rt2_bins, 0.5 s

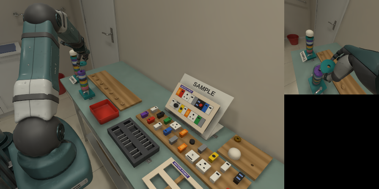R 427 612 257, -19 34 -92, 87 49 0, 35, tips 15 13 124, 15 81 125, 7 45 63. Base. Camera 71 -412 718, 52 63 -58, 76 -65 -1

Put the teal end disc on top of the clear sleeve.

0 123 144 124 127 129 132 202 128 128 128 128 128 128 128 128 128 128 128 128
